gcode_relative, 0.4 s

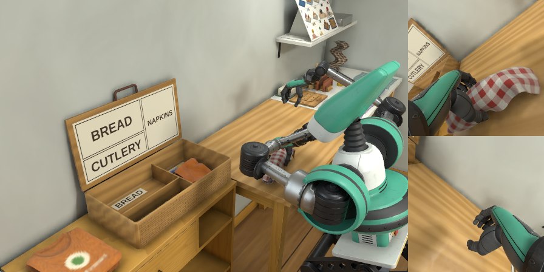R 530 -467 1000, 9 0 -100, 100 2 9, 41, tips 15 19 124, 21 75 125, 4 75 125, -12 75 122, -28 77 109. L 443 -177 863, 17 2 -98, -98 -9 -17, 63, tips 15 -1 124, 21 -80 125, 4 -78 126, -13 -75 122, -28 -90 109. Base. Camera -155 1133 1712, 53 -71 -46, -80 -60 0

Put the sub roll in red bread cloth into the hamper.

T1 G91 G1 X0.0 Y0.0 Z0.0 A0.0 B0.0 C0.0 S41.0
T2 G91 G1 X-0.2 Y0.6 Z8.4 A0.0 B0.0 C0.0 S47.9
